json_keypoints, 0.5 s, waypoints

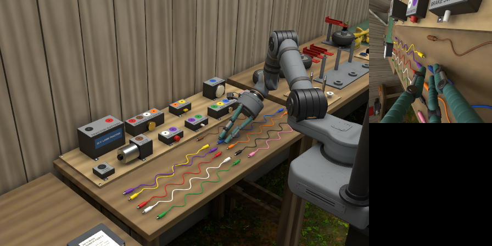R 538 8 21, 4 83 -56, 85 -32 -41, 21. Base. Camera -401 1159 937, 61 -61 -50, -70 -71 1
{"arm": {"points": [533.4, -91.5, 88.4, 521.0, 14.5, 29.8, 555.7, 1.5, 13.0]}, "base": [0.0, 0.0, 0.000]}

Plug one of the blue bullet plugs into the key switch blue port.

{"arm": {"points": [534.8, -95.6, 88.5, 522.4, 10.3, 29.8, 557.1, -2.8, 13.0]}}
